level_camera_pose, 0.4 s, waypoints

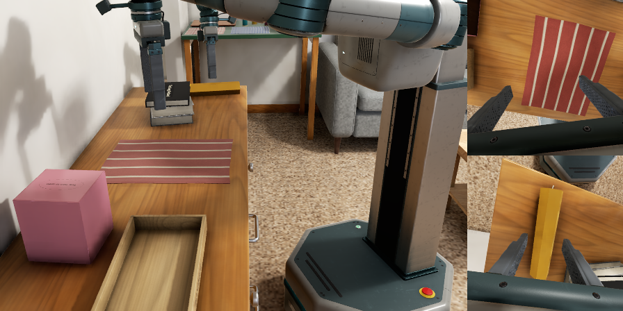R -87 430 1610, 3 97 -25, 11 -26 -96, 66. L -184 304 979, 0 100 0, -31 0 95, 128. Base. Camera 499, -1 42 91, 100 2 0
R478608652503597475511474404066 L454576495500600500469500595128 B500500500

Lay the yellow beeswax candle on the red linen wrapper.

R478619649
